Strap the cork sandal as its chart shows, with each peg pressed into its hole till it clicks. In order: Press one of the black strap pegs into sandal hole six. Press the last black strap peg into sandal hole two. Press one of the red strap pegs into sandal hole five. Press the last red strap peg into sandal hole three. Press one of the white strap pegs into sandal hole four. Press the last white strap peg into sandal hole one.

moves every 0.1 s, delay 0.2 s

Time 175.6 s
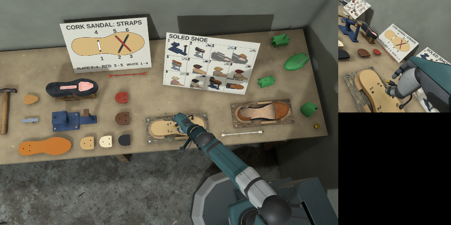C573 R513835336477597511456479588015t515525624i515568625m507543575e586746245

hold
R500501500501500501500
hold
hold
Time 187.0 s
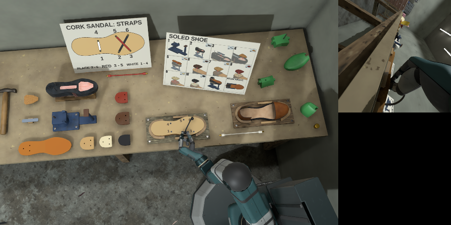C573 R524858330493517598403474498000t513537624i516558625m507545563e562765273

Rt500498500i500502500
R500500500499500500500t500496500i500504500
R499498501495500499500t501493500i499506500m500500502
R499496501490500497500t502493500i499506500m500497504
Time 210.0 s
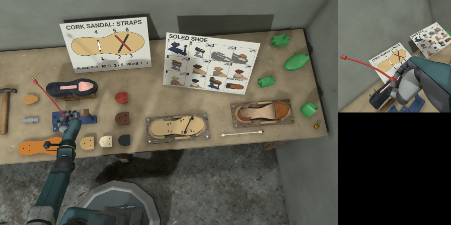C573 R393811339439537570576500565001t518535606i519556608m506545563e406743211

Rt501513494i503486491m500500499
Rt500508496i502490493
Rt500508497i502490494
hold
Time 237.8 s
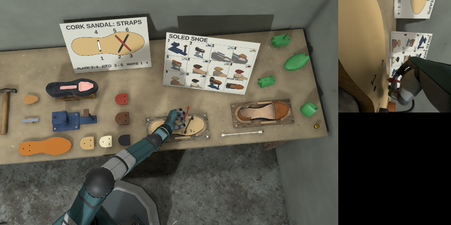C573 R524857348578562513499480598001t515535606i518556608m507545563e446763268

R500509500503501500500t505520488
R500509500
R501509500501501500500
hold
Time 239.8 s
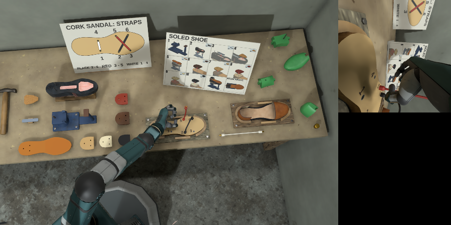C573 R513849350579559518490484598015t517526606i517568608m506544574e440757264

R478472513510496497500
R484479510507497498500
R491489506504498499500
R497496502
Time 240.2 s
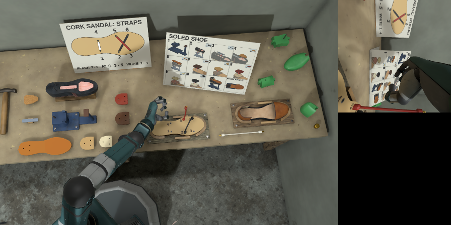C573 R502835356580552531484470594014t517526606i517568608m506544574e432753259

hold
R500500500
hold
Rt500498504i499504506
Rt501488514i498515515
Rt500475517i498529516
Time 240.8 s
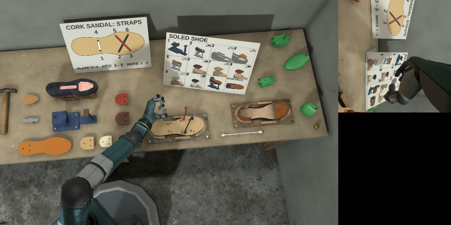C573 R501832357580550533482468593014t517526606i517568608m506544574e431752258

Rt500469512i500531508
Rt500474504
Rt498486500
Rt498494499i500503500
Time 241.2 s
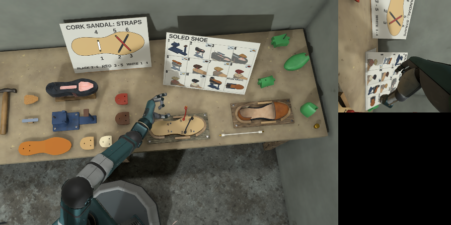C573 R501832357580550533482468593059t518498625i515601625m506544574e431752259

hold
hold
R502498498500499494500t499506501i499494502
R504497497500499488500t499513501i499488501
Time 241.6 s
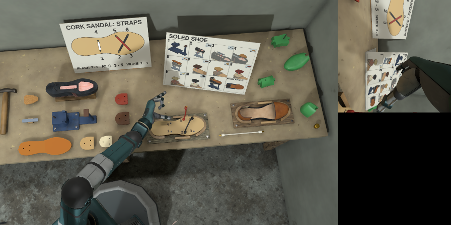C573 R501833357580550533483468593071t516488623i516605624m506544574e431752259

R504496496500499485500t500513501i500487501
R504496496500499483500t500510501i500489500
R505495496500499482500t500505499i500490500
R506495496500500482500t499503498i500489500
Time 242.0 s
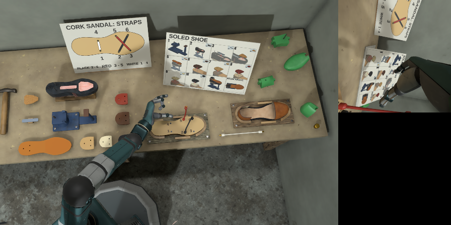C573 R503830356587535534475472593052t515501626i515592626m506544574e432753259

R506495496500501482500t500507499i500490500
R506495496500501482500t500510500i500489500
R506495496500502482500t500511500i500488500
R506495496500502482500t500511500i500494500
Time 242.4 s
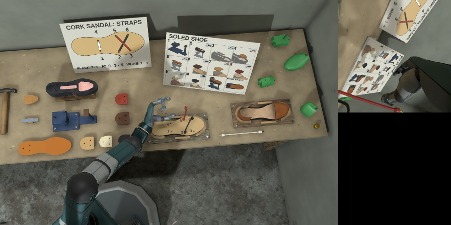C573 R505827354593511534469480593039t515508624i515579626m506544574e434755262

R506495496500503482500t500509500i500495500
R506495496500504482500
R507496496500504483500t500506499i501489498m500500499
R507496496500505483500t500503500i500499500m500500499
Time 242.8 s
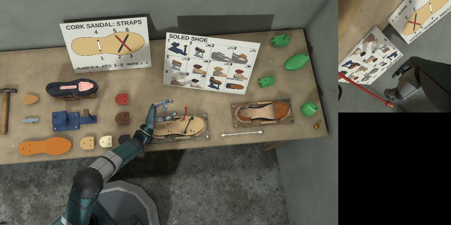C573 R508824353594485530468489594022t515520625i515570626m506544574e438758266

R507495496500505483500t501509498i501492498
R507495497500506483500t500502500i499504500m500500501
R507495497500506483500
R506495497500507484500i499505501
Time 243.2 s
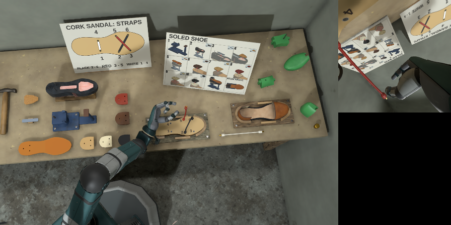C573 R511821351589461524473497596011t516527624i516563625m506544574e442763271

R506495497500507484500
R506496497500507485500
R506497497500506488500
R505497498501505491500
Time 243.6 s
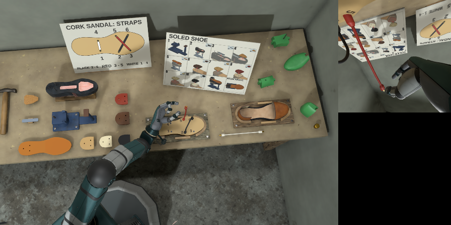C573 R513818349579440515483503599015t515526624i515568625m506544575e446768275

hold
hold
hold
R508497501500502499500
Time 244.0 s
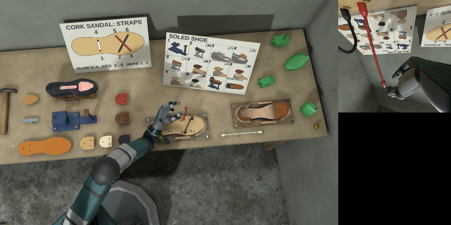C573 R514816348573432510489504599015t515526624i515568625m506544575e449772277

R516494502500503497500
R516494501500503498500
R512495501
R507496500500501500500
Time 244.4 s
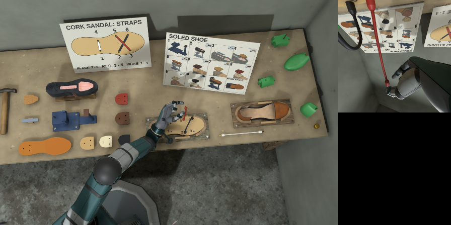C573 R518815349571430508492504600015t515526624i515568625m506544575e450773277

hold
hold
hold
Rt500505500i500495500
hold
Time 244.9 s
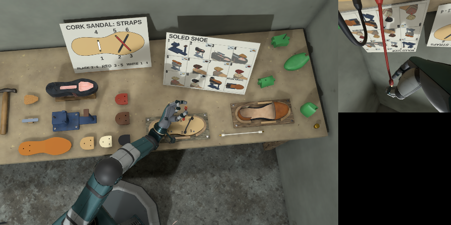C573 R521814349571430507494504600015t515526624i515568625m506544575e451773277

Ri500494500
Rt500503500i501494500
Rt500503500i501494500
Rt500503500i501494500
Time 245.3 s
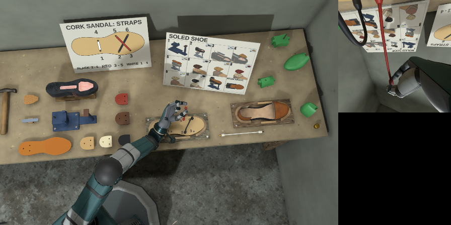C573 R521814349571430507494504600008t515530624i515562626m506544575e451773277

Rt500503500i501494500
Rt500501500i500497499
Rt500508498i501492497m500500498
Rt501514495i502487494m500500497
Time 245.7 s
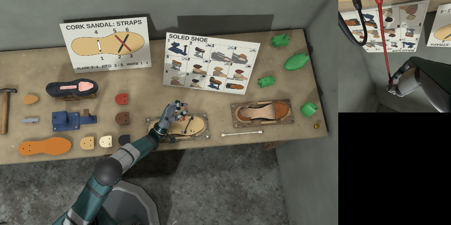C573 R521814349571430507494504600003t515532625i516557626m506544575e451773277

Rt501517494i502485494m500500497
Ri503485494m500500497
Rm500500497
Rm500500497
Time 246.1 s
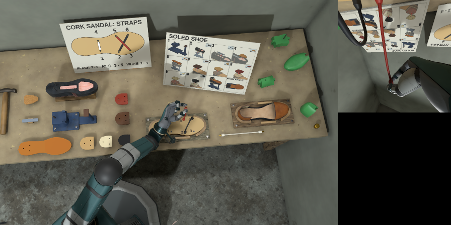C573 R521814349571430507494504600001t515534624i516556625m506544572e451773277

Ri502484494m500500497
hold
R499500500499499503500t503524491i503476489m500500497
R497500499498497507500t504529488i505472485m500500497
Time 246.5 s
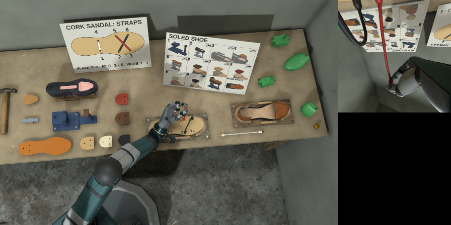C573 R521814349571430507494504600001t515534624i517556625m506544568e451773277

R497499497497496512500t504530487i505471485m500500497
R499498496496496515500m500500497
R501499496497496517500t505530487m500501498
R503500496498496518500
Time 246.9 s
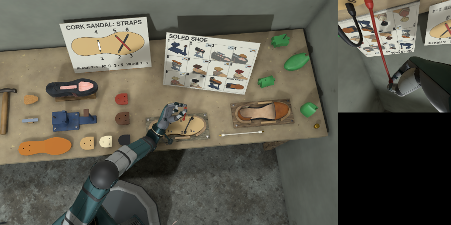C573 R520814348579441513488506599000t515534624i516555625m506544565e448769274

R505500495498497518500
R506500495499498518500
R507500496500498518500
R508501496501499518500
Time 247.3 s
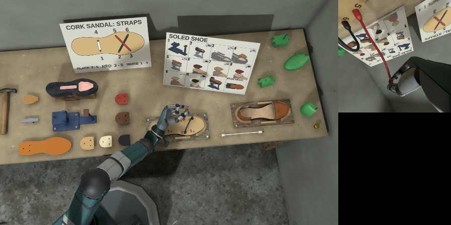C573 R522814347591464519482505598001t515535624i516556625m506545563e443760266

R509501495502500518500
R509501495503500518500
R510502495504501518500
R511503495504502518500
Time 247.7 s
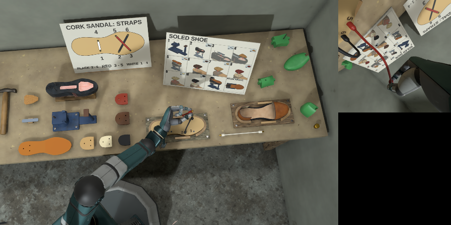C573 R526816345597489519480497598001t515535624i516556625m506545563e440756260

R511503495505502517500
R511503496507502516500
R511504495508503516500
R511505495508503516500
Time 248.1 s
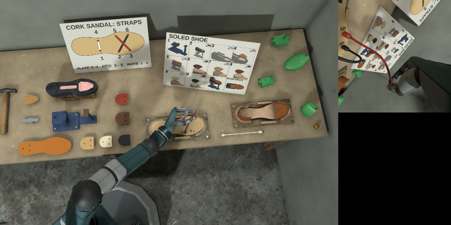C573 R531818342598513517485485598001t515535624i516556625m506545563e439754256

R511505495508504515500
R511506494509504515500
R510506494510504514500
R509506494510504514500
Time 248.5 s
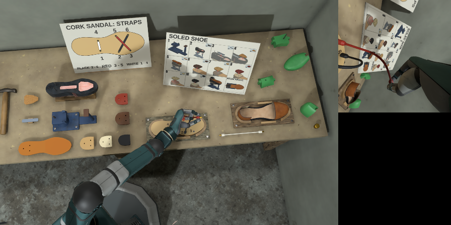C573 R536821340593534515496470595001t515535624i516556625m506545563e440754255

R509507494511505514500t506530487
R509508494511505513500
R508508494511505513500
R507508494511505513500
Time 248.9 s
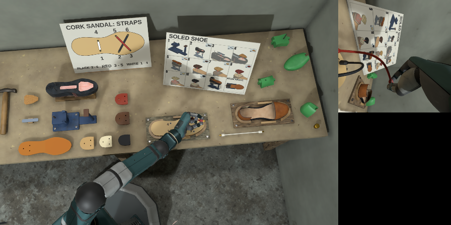C573 R540825337585551516510455589001t515535624i516556625m506545563e442754255

R506508494511505512500
R505509494512505512500
R504509494512505512500
R504509494512505512500
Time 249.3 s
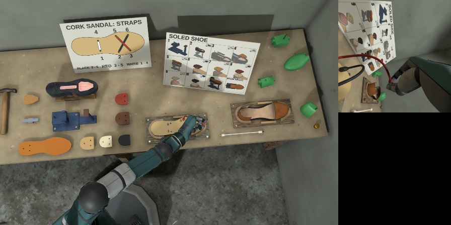C573 R542828335576562519524445580001t516535624i516556625m506545563e444755255

R503510493512505512500
R503511494512505512500
R502510494512505512500
R501510495512505512500
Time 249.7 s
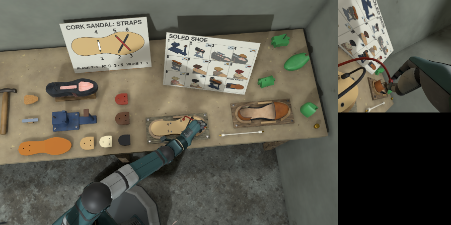C573 R543834333564572527543437564001t516535624i516556625m506545563e446756255

R500510495512505512500
R500510495512505512500
R499510495511505513500
R499511495511505513500
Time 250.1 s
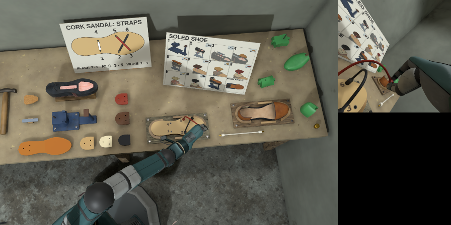C573 R543838331554576536558436550001t516535624i516556625m506545563e448757255

R499511496512506512500
R498510497512506512500
R497509497511505513500
R497509497510506513500
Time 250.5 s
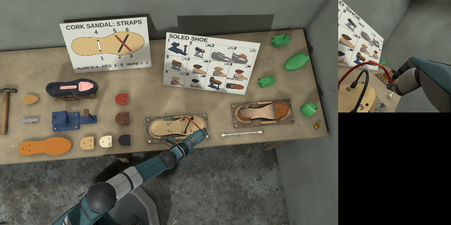C573 R542843329542578546573441534001t516535624i516556625m506545563e449758255

R497509497510506513500
R497509498511506513500
R497508499510506513500
R497507499510506514500
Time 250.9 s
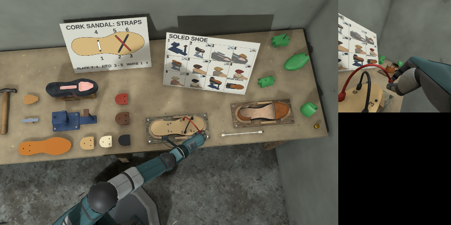C573 R540847329530577557588454516001t516535624i516556625m506545563e450759255

R496506500510507514500
R496506501509506514500
R496505502508506514500
R496504502508507514500
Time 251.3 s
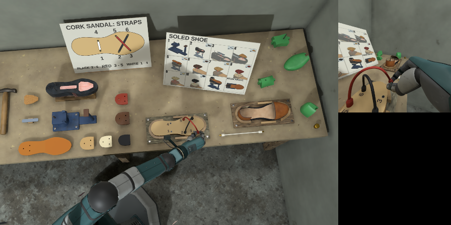C573 R538850329520572566596472501001t516535624i516556625m506545563e451759255

R495499503506506514500
R492492505503505513500
R493496505502503509500
R496508504500501505500
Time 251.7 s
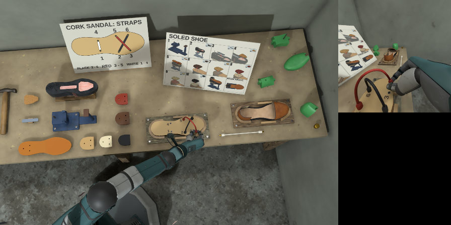C573 R536851331512569572599494490001t516535624i516556625m506545563e450759255

R499512502t503530486
hold
hold
hold
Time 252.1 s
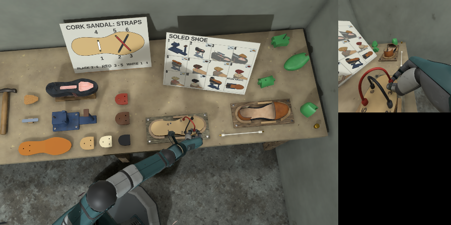C573 R534853332508569572599501488001t516535624i516556625m506545563e449759256

hold
hold
hold
hold
R499503500502501500500
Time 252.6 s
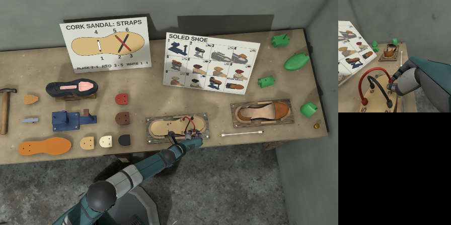C573 R534853332508569572599501488001t516535624i516556625m506545563e449759256

R499505500504502499500
R500505501504502499500
R500505500503501500500
R499504500502501500500
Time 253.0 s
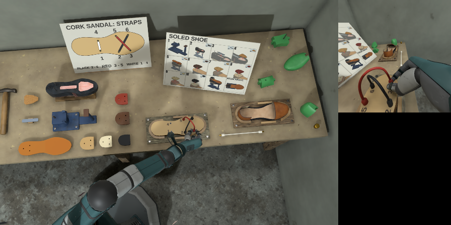C573 R534854332510566574599500486001t516535624i516556625m506545563e450759257

R500503500
R500502500
R500502500
R500502500
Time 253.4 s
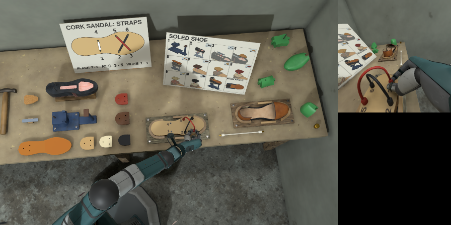C573 R534855332511564576599500485001t516535624i516556625m506545563e451760257

R500502500500499499500
hold
hold
R499502500500499499500
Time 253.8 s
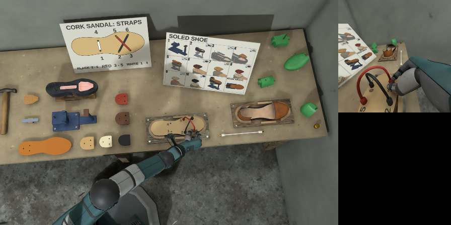C573 R534856332511564576599499486000t515535624i516556626m506545563e451761258

R499503500500499497500
R499504500499498496500
R499504500499498496500
R499505500500499497500
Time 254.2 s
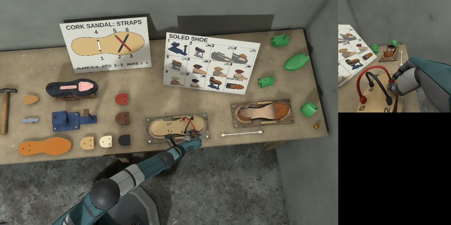C573 R534856332512564576599497487000t516535624i516556626m506545563e452761258

R500505501500499497500
R500505501499499497500
R499505500499499497500
hold
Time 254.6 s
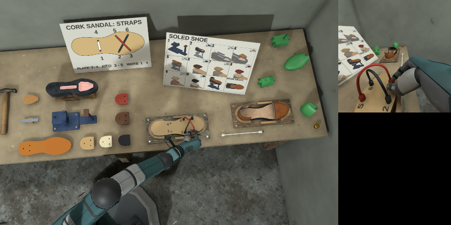C573 R534857332514563576599491489000t516535624i516556626m506545563e453762259

R500505501
hold
hold
R500506501499500502500
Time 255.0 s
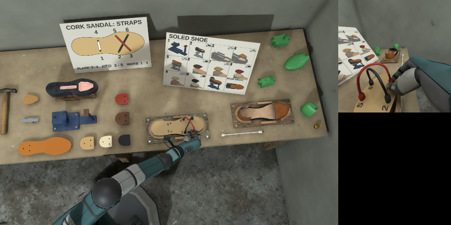C573 R534857332515563576599488490000t517535624i516556626m506545563e453762259

R501506500500501504500t502528487
R501506500500501503500
R501507501
hold
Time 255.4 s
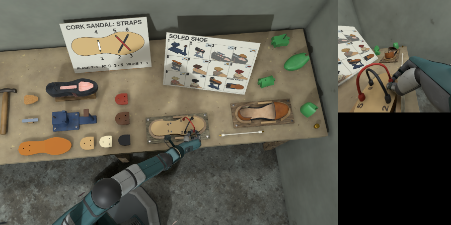C573 R534857332514563576599491489000t518535624i516556626m506545563e453762259

R500506501499500500500
hold
Rt500528487i506470484
Rt499521491i504476489
R500503501t499507498i501492498
R500501501500500500500t500499500i500501500
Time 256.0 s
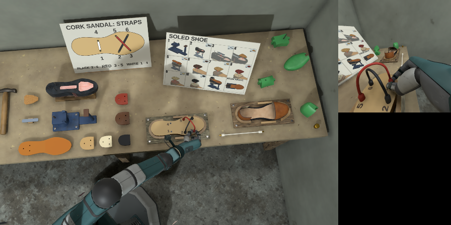C573 R534857332515563576599491489000t518536624i516556626m506545563e453762259

Rt500497500i499503500
R500500501t500495500i499504499
R500496501497500503500t498492500i499508499m500498503
R501491501494500507500t497492500m500498505
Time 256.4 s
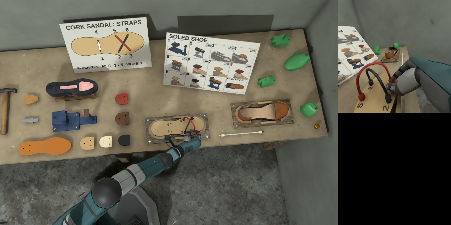C573 R534857332515563576599491489004t519534624i516559626m506545563e453762259

R501490501494500507500t497497501i500504500m500499508
R500492500495500505500
Rt499502500i500499500m500500504
R500499500499500501500m500500502
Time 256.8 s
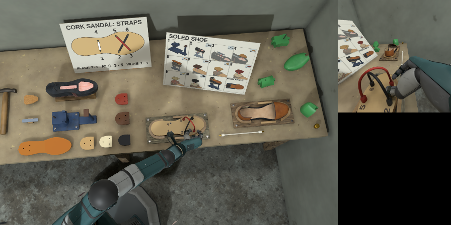C573 R534855332509570571599498490013t516526624i515566625m506543569e451760257

Rt500501500m500500502
Rm500500502
Rt500504500i500496500m500501502
R500499500t500505500
R500499501t500505500i500495500
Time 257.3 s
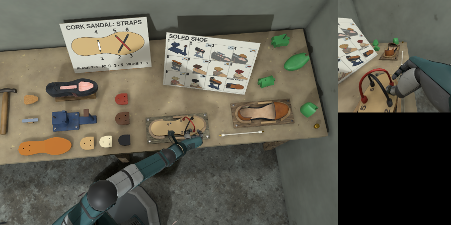C573 R534854332507571570600500490011t515528624i515566625m507543573e450759257

Rt500504500i501495500
Rt500504500i501495500
Rt500504500i501495500
Rt500504500i500495500
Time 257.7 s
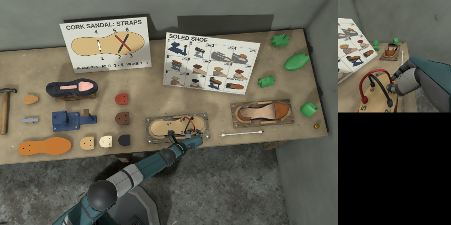C573 R534854332507571570600500490004t515533624i516560625m507544574e450759257

Rt500501500i500499500
Rt501511496i502489496m500500498
Rt502522491i504478490m500500497
Rt504532484i506469483m500500497
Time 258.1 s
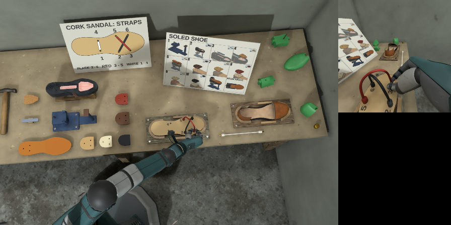C573 R534854332507571570600500490000t516536625i517556626m507544574e450759257

Rt503532484i506469483m500500497
Rm500500497
Rt504532484i507469483m500500497
Rt504533483i507468482m500500497
Rt504534483i507467481m500500497
R500502499500499496500m500500497
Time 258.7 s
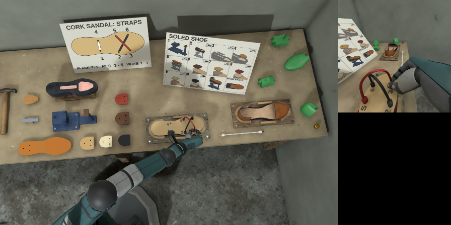C573 R534853333507571570600500490000t516538624i516555625m507544568e450759257

R500504498500497492500m500500497
R500505498499496491500t504534482m500500497
R500507499499497491500
R500508499499497492500
